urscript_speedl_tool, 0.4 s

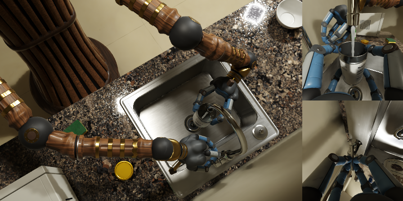R 262 1265 100, 75 66 -1, 7 -7 99, 8, tips 0 -16 178, 13 3 177, -2 11 178, -13 -2 178. L 243 1290 266, -61 17 -77, -63 -70 34, 105, tips 0 64 179, 60 -1 178, 2 -61 179, -61 2 179. Camera 2300, 1 97 24, 100 -1 0

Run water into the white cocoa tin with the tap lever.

speedl(in_tool([0.002, 0.003, 0.000, -0.01, 0.00, -0.06]), a=5) # right
rq_move(255) # right
set_thumb([-0.001, -0.002, -0.001]) # right
set_index([0.001, -0.004, 0.000]) # right
set_middle([0.000, 0.000, 0.000]) # right
set_ring([-0.001, 0.003, 0.001]) # right
speedl(in_tool([0.000, 0.000, 0.000, 0.00, 0.00, 0.00]), a=5) # left
rq_move(137) # left
set_thumb([0.000, 0.000, 0.000]) # left
set_index([0.000, 0.000, 0.000]) # left
set_middle([0.000, 0.000, 0.000]) # left
set_ring([0.000, 0.000, 0.000]) # left
